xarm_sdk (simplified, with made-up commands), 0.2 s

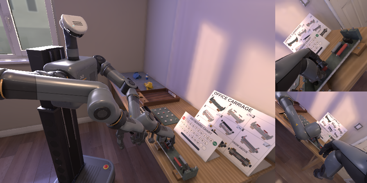R 460 -325 237, -1 -1 -100, 78 63 -1, 50, tips 17 14 124, 27 80 125, 6 80 124, -13 40 67. L 620 -115 58, 10 16 -98, -93 -34 -15, 7, tips 17 -34 124, 25 -60 124, 6 -55 125, -13 -41 60. Base. Camera 542 -719 630, -15 90 -41, 98 18 5
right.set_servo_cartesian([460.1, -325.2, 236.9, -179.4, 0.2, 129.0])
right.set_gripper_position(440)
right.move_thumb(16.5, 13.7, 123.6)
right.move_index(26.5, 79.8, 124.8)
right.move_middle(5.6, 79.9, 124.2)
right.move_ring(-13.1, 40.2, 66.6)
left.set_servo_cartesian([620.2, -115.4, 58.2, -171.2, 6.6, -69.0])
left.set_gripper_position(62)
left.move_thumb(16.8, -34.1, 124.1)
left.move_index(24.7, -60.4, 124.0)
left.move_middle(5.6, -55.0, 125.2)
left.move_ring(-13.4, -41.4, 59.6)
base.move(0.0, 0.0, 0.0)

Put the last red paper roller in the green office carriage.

right.set_servo_cartesian([460.1, -325.4, 236.9, -179.4, 0.2, 129.0])
right.set_gripper_position(438)
right.move_thumb(16.6, 13.7, 123.6)
right.move_index(26.0, 80.0, 124.8)
right.move_middle(5.6, 80.0, 124.2)
right.move_ring(-13.1, 40.2, 66.7)
left.set_servo_cartesian([619.6, -115.9, 55.0, -171.2, 6.5, -69.1])
left.set_gripper_position(0)
left.move_thumb(16.2, -38.6, 122.9)
left.move_index(24.8, -59.4, 123.8)
left.move_middle(5.6, -50.5, 123.2)
left.move_ring(-13.2, -41.5, 59.5)
